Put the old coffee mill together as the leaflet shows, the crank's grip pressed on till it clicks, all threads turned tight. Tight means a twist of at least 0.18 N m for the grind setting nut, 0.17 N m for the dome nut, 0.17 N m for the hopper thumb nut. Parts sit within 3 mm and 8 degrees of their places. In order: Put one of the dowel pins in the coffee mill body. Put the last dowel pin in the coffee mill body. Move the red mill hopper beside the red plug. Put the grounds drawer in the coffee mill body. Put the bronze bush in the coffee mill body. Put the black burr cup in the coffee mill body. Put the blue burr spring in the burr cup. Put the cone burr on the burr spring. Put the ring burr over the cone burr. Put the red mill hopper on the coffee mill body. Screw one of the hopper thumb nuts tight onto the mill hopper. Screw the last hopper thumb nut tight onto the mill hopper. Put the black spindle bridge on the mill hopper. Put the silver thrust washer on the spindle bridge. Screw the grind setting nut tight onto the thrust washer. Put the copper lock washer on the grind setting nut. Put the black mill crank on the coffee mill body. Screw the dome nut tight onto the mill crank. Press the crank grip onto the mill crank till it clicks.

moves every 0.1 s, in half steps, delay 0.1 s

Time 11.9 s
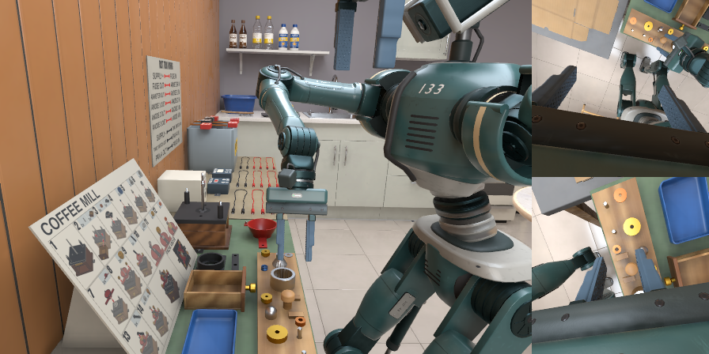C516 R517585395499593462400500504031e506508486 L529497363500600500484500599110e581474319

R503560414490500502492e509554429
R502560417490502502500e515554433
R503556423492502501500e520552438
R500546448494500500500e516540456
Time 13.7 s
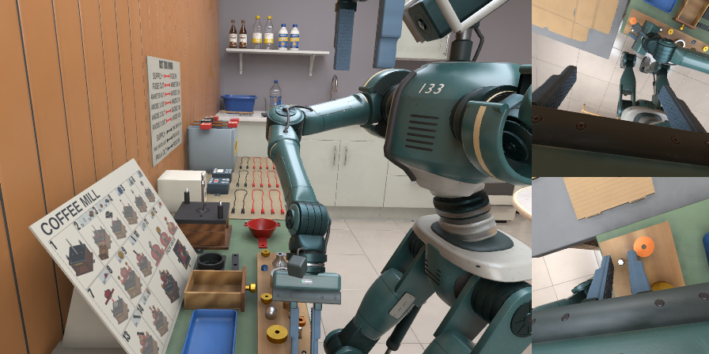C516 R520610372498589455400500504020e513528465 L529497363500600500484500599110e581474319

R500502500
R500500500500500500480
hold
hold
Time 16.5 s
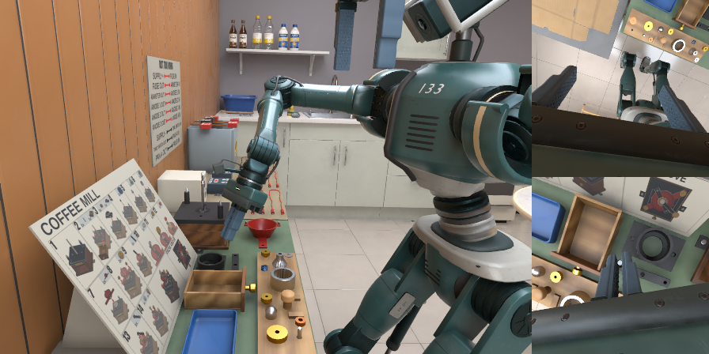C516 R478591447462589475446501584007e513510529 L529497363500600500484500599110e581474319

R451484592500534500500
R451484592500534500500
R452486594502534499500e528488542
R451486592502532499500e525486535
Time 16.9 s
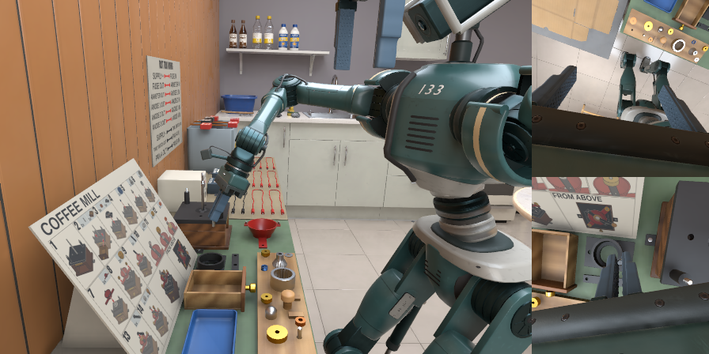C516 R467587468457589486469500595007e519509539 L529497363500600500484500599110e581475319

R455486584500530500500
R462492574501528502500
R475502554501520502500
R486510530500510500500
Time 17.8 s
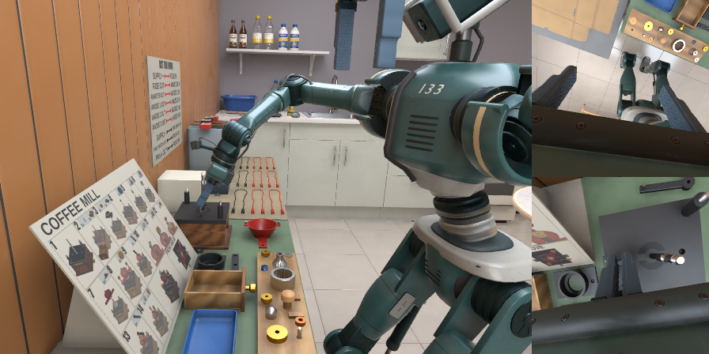C516 R458587485455589495490500600007e523509545 L529497363500600500484500599110e581474319

R500504500
R500508500503500501500
R500512500
R500512500
R498510501
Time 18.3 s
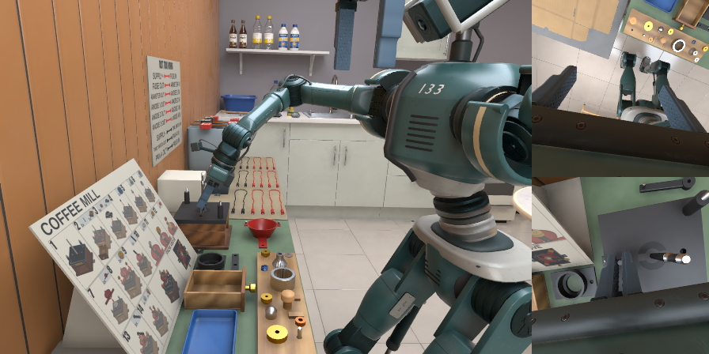C516 R458589485455589496490499599007e523510544 L529497363500600500484500599110e581474319

R498508501
R500510500
R500510500
R502512499
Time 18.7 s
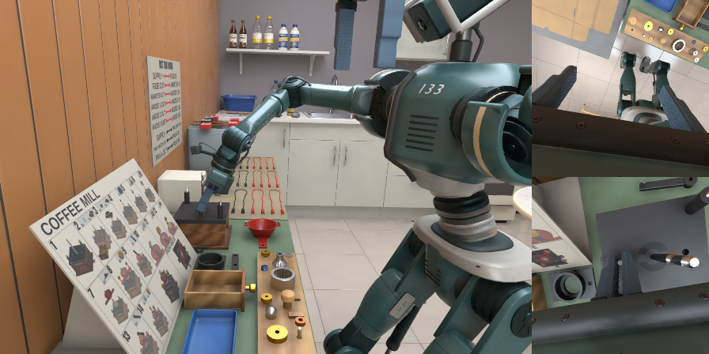C516 R457591485455589496490499600007e522511544 L529497363500600500484500599110e581474319

R500512500
R500510500
R500508500
R502506499
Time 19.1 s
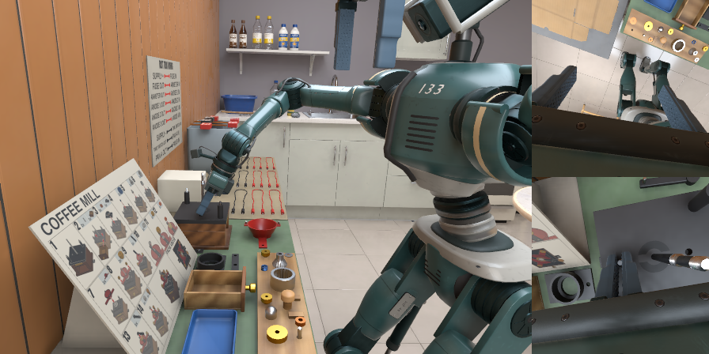C516 R457593485455589496490499600007e522512544 L529497363500600500484500599110e581474319

hold
hold
R500500500
R500500500500500500500
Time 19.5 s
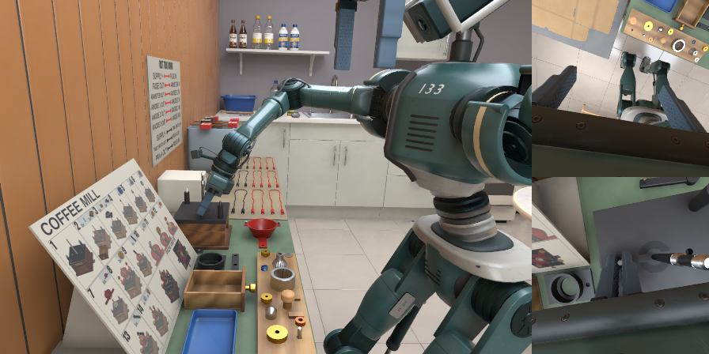C516 R457593485454589496490499599007e522512544 L529497363500600500484500599110e581474319

hold
hold
R500500500500500500510
hold
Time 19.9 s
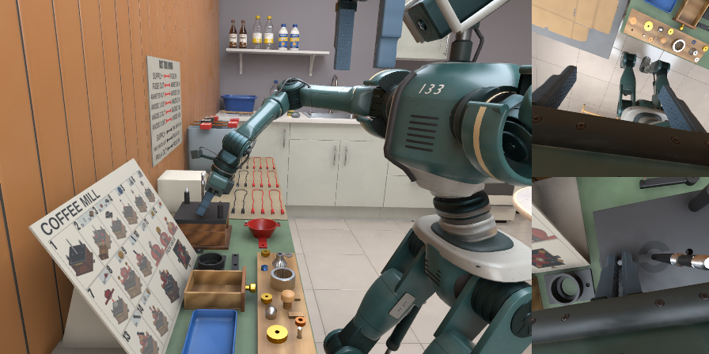C516 R457593485454589496490499600007e522512544 L529497363500600500484500599110e581474319

hold
hold
R500492500
R500468500
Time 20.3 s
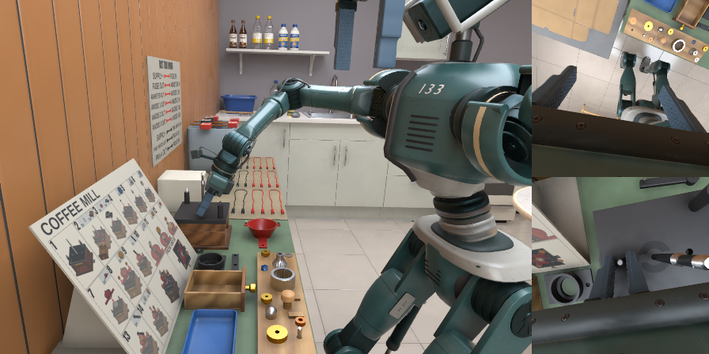C516 R457592485454589496490499599017e522512544 L529497363500600500484500599110e581474319

R503446497
R509434485
R519436468501498497500
R530450448501494497500e491470484
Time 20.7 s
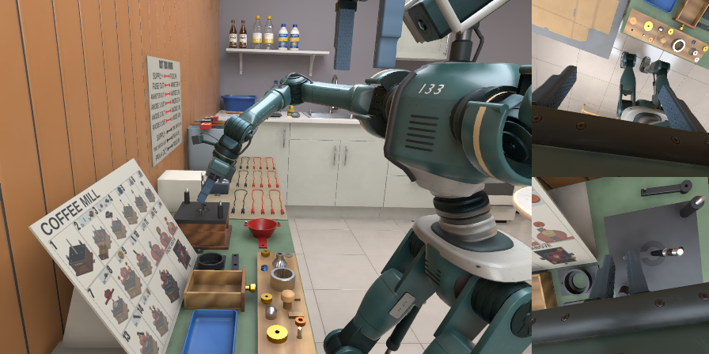C516 R460578480455589496489499599017e524507545 L529497363500600500484500599110e581474319

R542464428500492500500
R549484419500492500500
R552496411500490500500
R555508408500490500500e465496447
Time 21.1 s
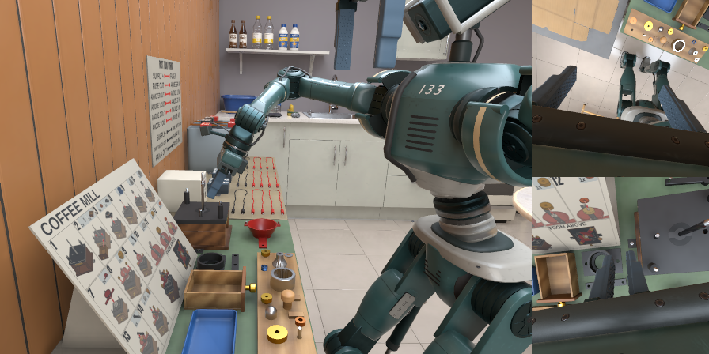C516 R472575462455589493482499598017e519504537 L529497363500600500484500599110e581474319

R554514410500490500500e464500439
R555520412500490500500e465504432
R554524410500490500500e466508423
R554526410500490500500e469512420
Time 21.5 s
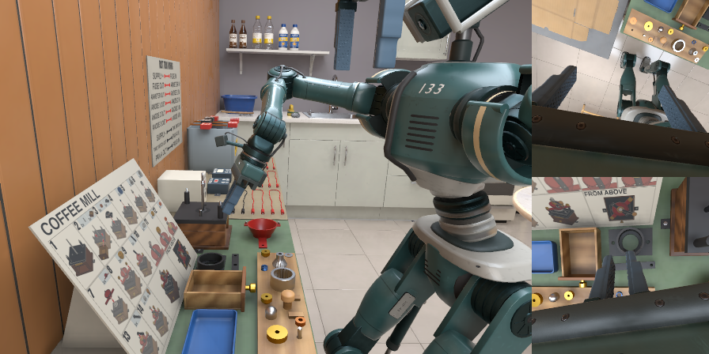C516 R484579443455589490475499597017e511504522 L529497363500600500484500599110e581474319

R552528411500490500503
R553530413499490498500
R553530413499490498500
R551528414500490500500e489522411
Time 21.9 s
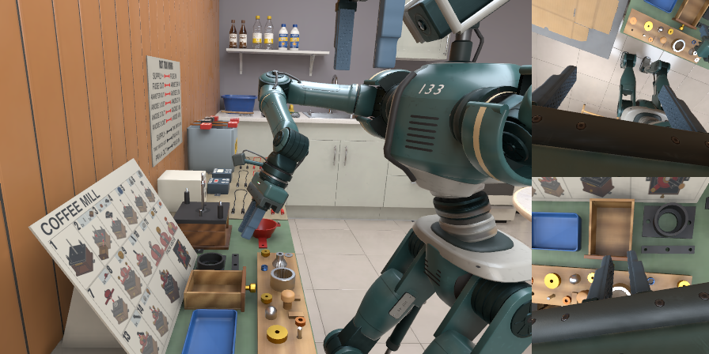C516 R494585426457589487469499595020e506510503 L529497363500600500484500599110e581474319

R553528413498490501500e495522411
R555530412498490501500e502526406
R553530413500490500500
R553528413500490500500
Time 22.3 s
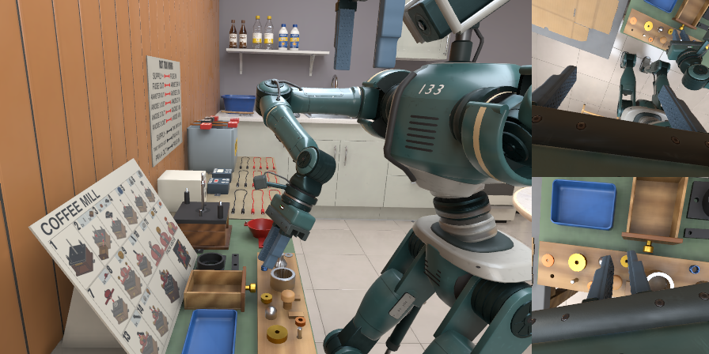C516 R506591407458589483462499592020e506515483 L529496363500600500484500599110e581474319

R552530416500490500500
R548530422500492500500
R541528433500492500500
R527526456498494501500
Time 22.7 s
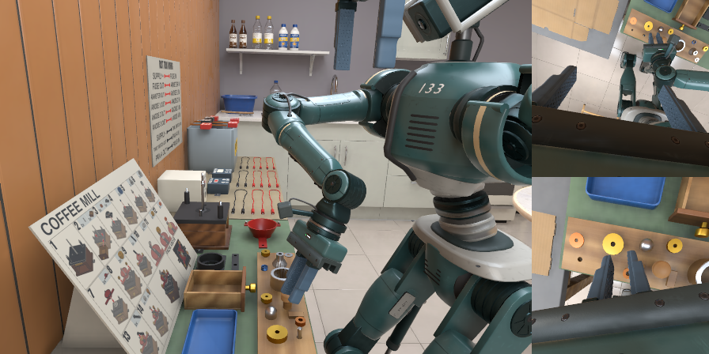C516 R518598388459589481455499589020e512522466 L529497363500600500484500599110e581474319

R514522477
hold
hold
R500500500
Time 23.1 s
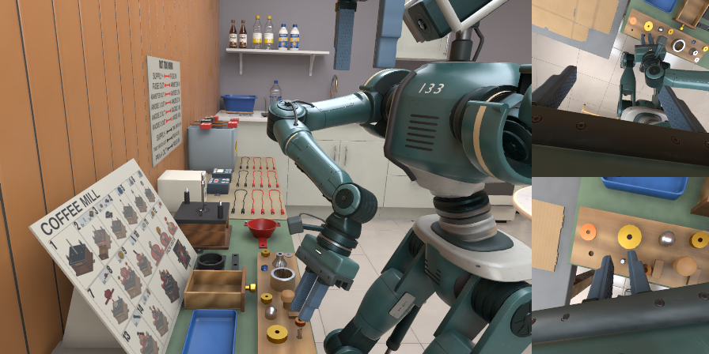C516 R519601387459589480455499589020e513525463 L529497363500600500484500599110e581474319

hold
R500506500
R500520500
R500532500499498498500e504512494
R502536499
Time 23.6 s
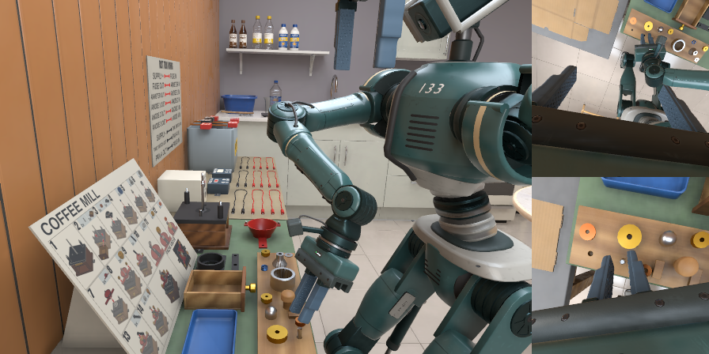C516 R519604387459589480455500589020e514526462 L529497363500600500484500599110e581474319

R500534500
R500526500
R500516500
hold
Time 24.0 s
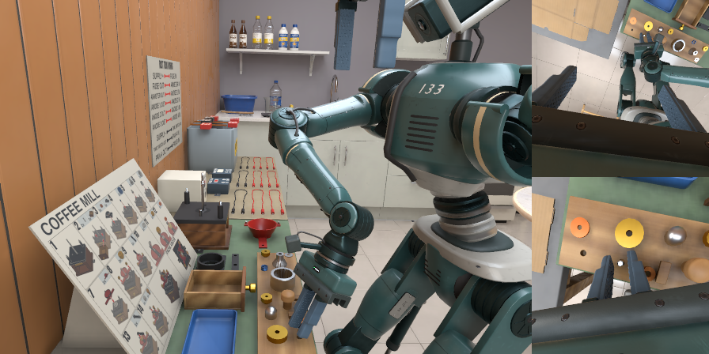C516 R519610386460589479454500589020e515530462 L529497363500600500484500599110e581474319

hold
R500500500500500500480
hold
hold
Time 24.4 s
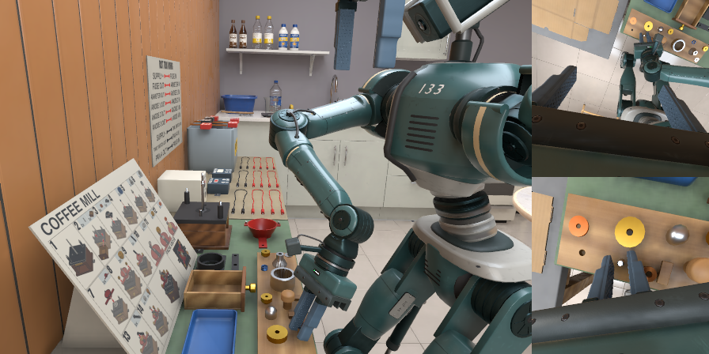C516 R519611386460589479454500589010e515530462 L529497363500600500484500599110e581474319

hold
hold
R500486500
R500470500
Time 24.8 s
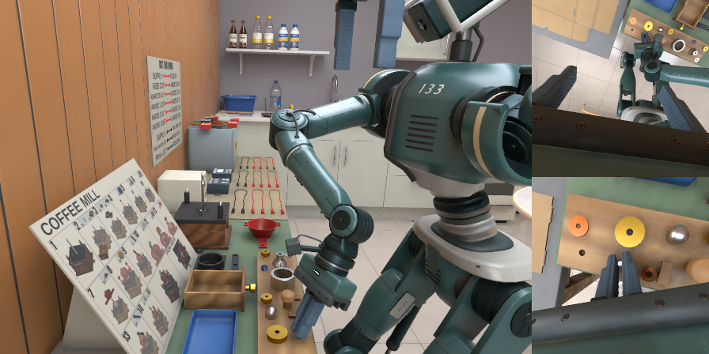C516 R519609386460589479454500589007e514529462 L529497363500600500484500599110e581474319

R496458510
R492452523
R483450548
R474454574
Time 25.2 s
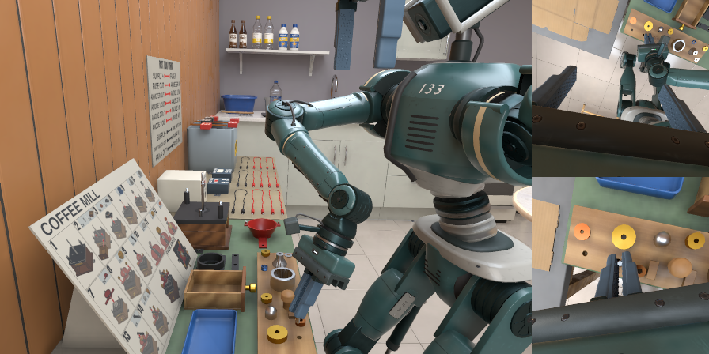C516 R517599392460589479454500589007e511523468 L529497363500600500484500599110e581474319

R468458589e471452588
R467462594502502499500
R466462596
R466462596
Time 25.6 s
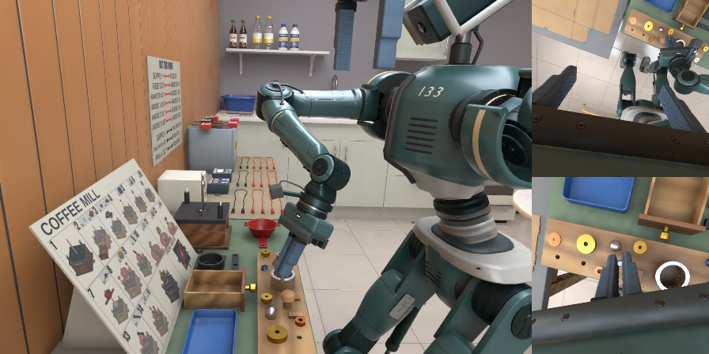C516 R510590412460589479454500589007e506513489 L529497363500600500484500599110e581475320

R466464596e502460610
R466464596e512462608
R466464594500502500500e522464610
R464466595e532468608
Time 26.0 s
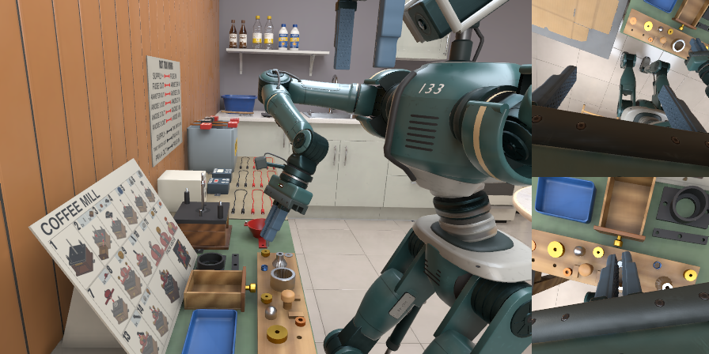C516 R501582436459589480455500589007e508505513 L529497363500600500484500599110e581474319

R460464592e541472604
R458462591e549476603
R455464590e555482592
R452462587e559486586
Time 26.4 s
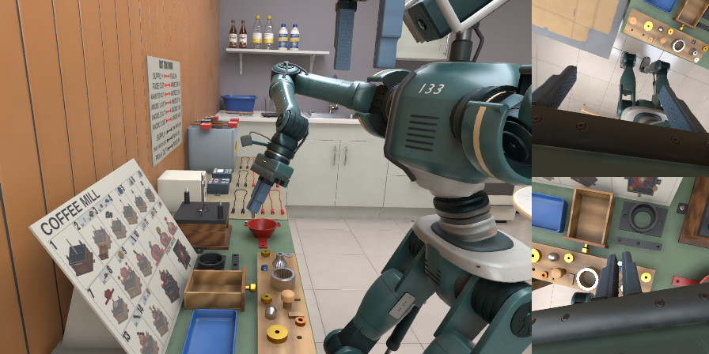C516 R492574454459589480455500589007e519500536 L529497363500600500484500599110e581474319

R449462586e560494577
R447464587500502500500e558500567
R444466584e553502554
R442466585e549504545
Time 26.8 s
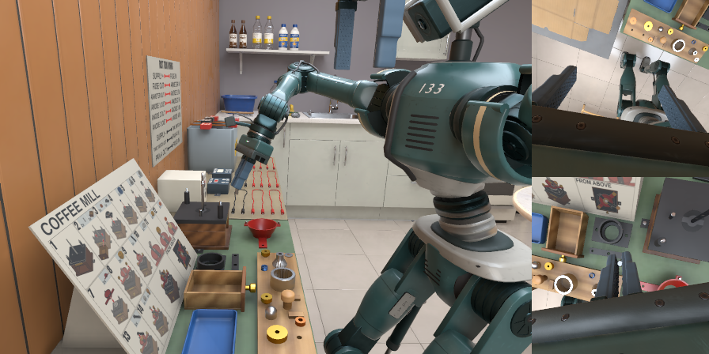C516 R479565475459589480456500590007e531499551 L529497363500600500484500599110e581474319

R442470585
R444476584
R443484582
R443494582
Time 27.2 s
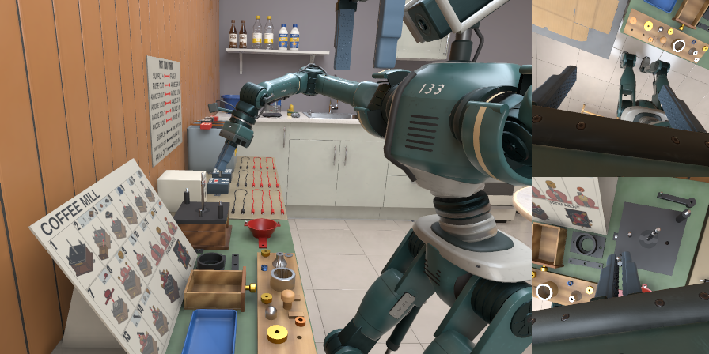C516 R468561491460589481456500590007e539502558 L529497363500600500484500599110e581474319

R449512575
R456528566501502502500
R466550549e498512501
R480570530e492512497
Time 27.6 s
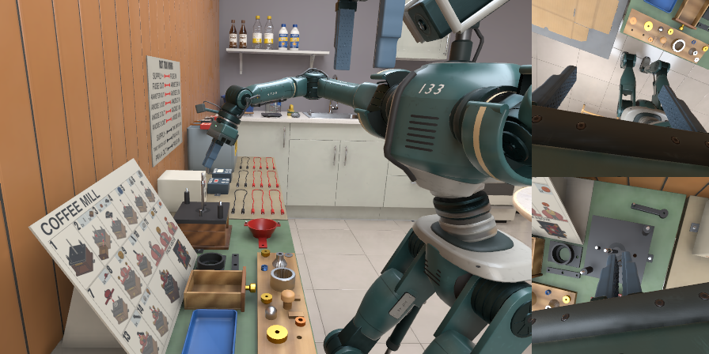C516 R458567505459589481457499590007e541505560 L529497363500600500484500599110e581474319

R490582513e486516493
R498582505
R501568502
R500548500500500500500
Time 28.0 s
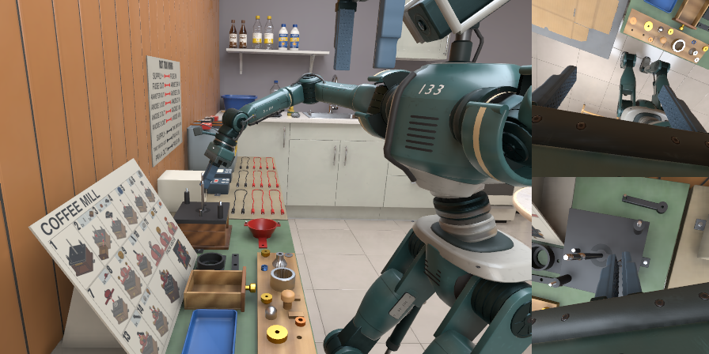C516 R457585507459589481457499590007e538509558 L529497363500600500484500599110e581474319

R500526500
R502510499
hold
R500500500
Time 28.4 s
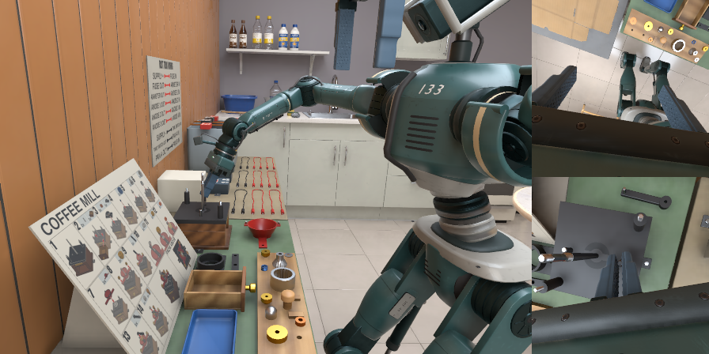C516 R457587507459589481457499590007e537510558 L529497363500600500484500599110e581474319

hold
R500502500
R500506500
R500510500
R500510500
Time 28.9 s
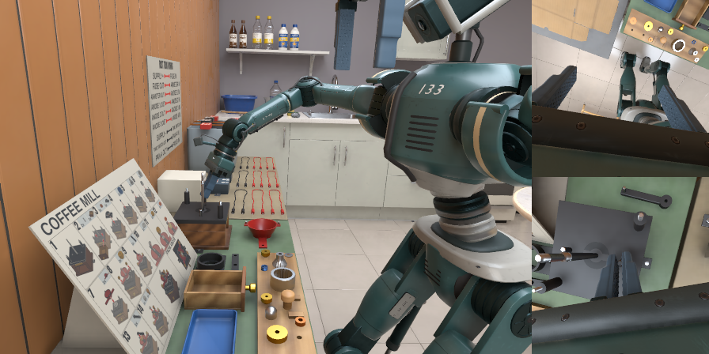C516 R457589507459589481457499590007e537510557 L529497363500600500484500599110e581474319

R500508500
R500508500
R501510502502500499500
R500510500
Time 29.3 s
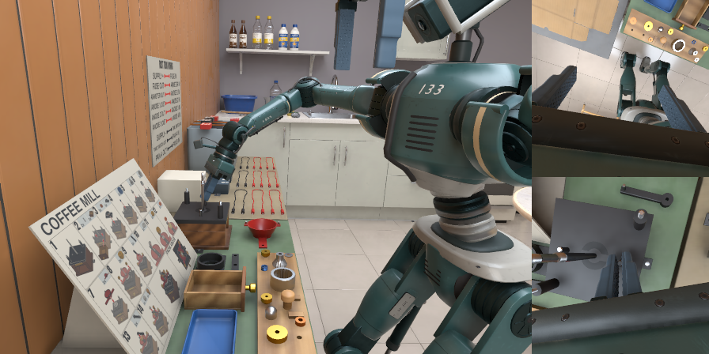C516 R457591507459589482457499590007e536511557 L529497363500600500484500599110e581474319

R500510500
R500510500
R500508500
R500508500
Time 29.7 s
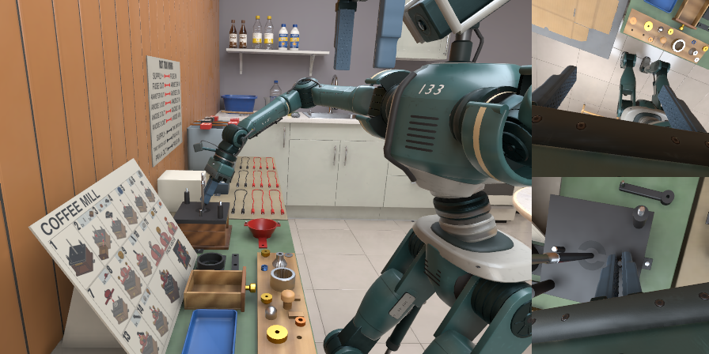C516 R457593507459590482457499590007e535512557 L529497363500600500484500599110e581474319

R500506500
hold
hold
R502502499500500500510
hold
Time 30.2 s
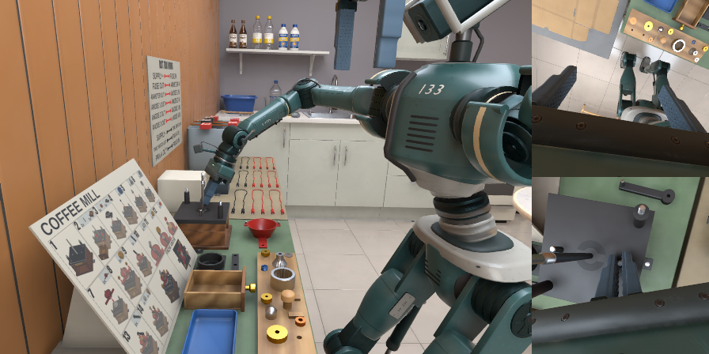C516 R457593507459589482457498590007e535512557 L529497363500600500484500599110e581474319

hold
hold
R500492500500500500503
R506472500499500498500
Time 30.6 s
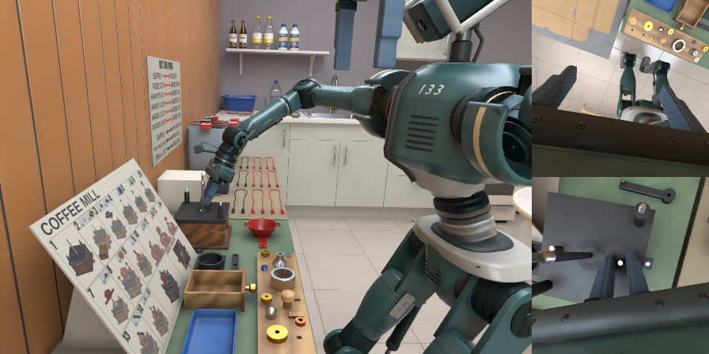C516 R457593507459590482457499590020e536512557 L529497363500600500484500599110e581474319

R519462499502500495514
R540468496506502489500
R565486495508502482529e517482510
R588506494511502474500e518496512
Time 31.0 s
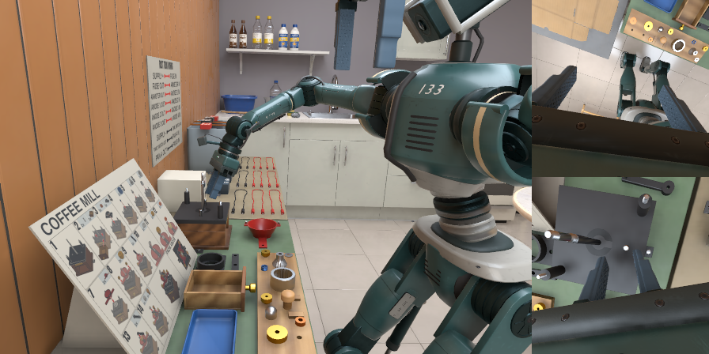C516 R466587506466593485457499590042e539509559 L529497363500600500484500599110e581474319

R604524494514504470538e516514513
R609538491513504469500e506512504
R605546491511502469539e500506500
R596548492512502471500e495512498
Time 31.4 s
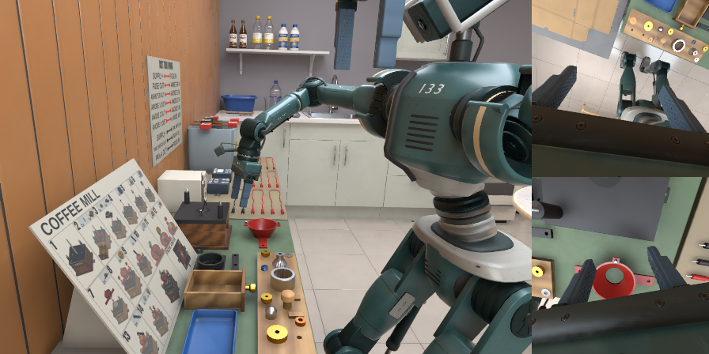C516 R488594505487599495459499591078e541511561 L529497363500600500484500599110e581475319

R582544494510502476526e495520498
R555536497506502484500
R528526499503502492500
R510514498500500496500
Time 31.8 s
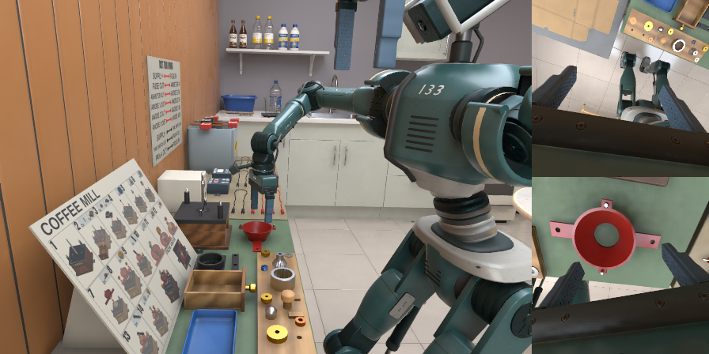C516 R501602504499600501461499592104e540514560 L529497363500600500484500599110e581474319

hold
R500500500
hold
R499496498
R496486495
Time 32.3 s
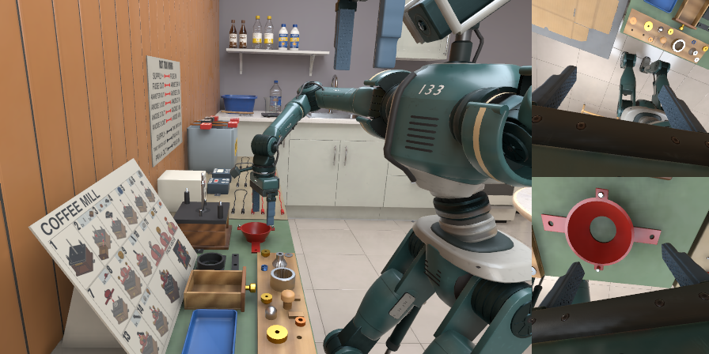C516 R501602504500600501461499592104e540514560 L529497363500600500484500599110e581474319

R492482486
R481490471500502500500
R476502462
R481514471
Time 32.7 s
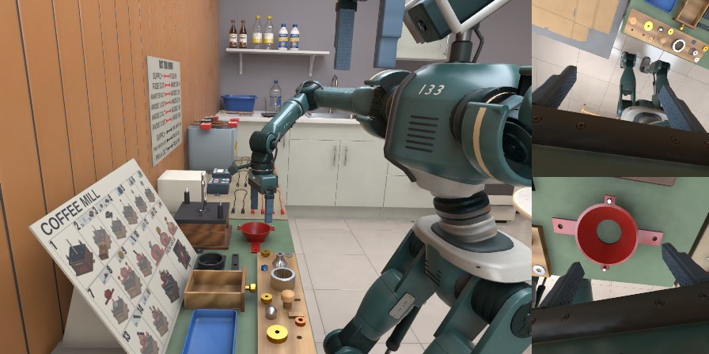C516 R499600500500600501461500592104e535513556 L529497363500600500484500599110e581474319

R491516484
hold
R500502500
R500502500
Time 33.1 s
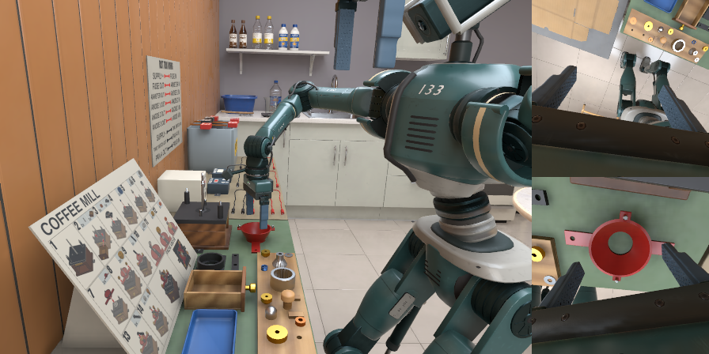C516 R497602497500600501461500592104e533514554 L529497363500600500484500599110e581474319

hold
R500504500501502502500
R500516500
R500528500
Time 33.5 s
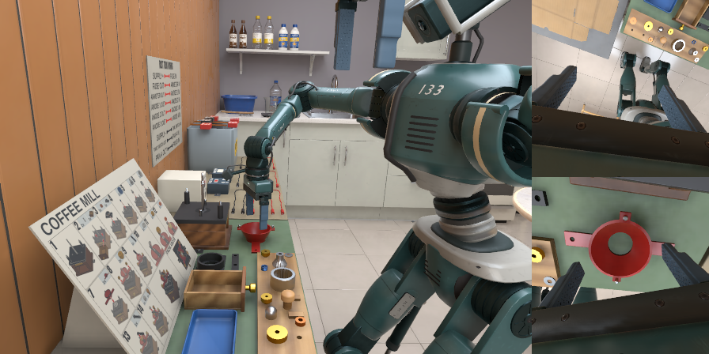C516 R497604496500600501462499593104e532515554 L529497363500600500484500599110e581474319

R498532501
R500528500
R500522500
R500514500
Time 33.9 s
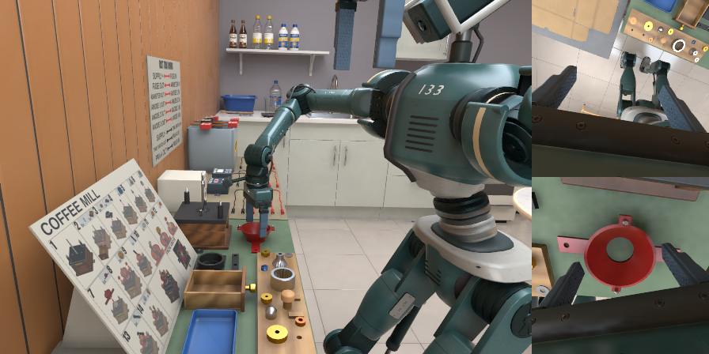C516 R497610496500600501462499593104e531517553 L529497363500600500484500599110e581474319

hold
hold
R500500500500500500460
R500500500500500500460
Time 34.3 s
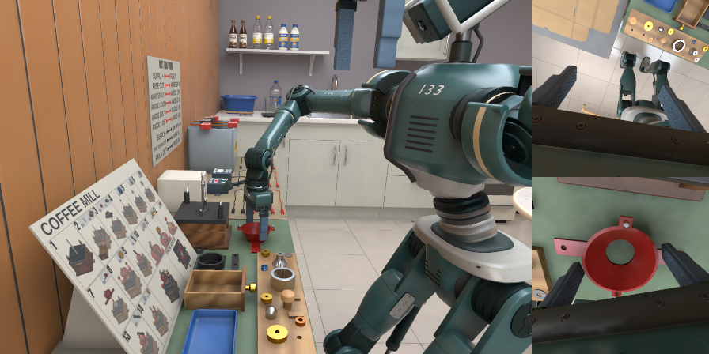C516 R497611496500600501462499593104e530518552 L529497363500600500484500599110e581474319

R500500500500500500460
R500500500500500500460
R500500500500500500490
R501490502500498500490
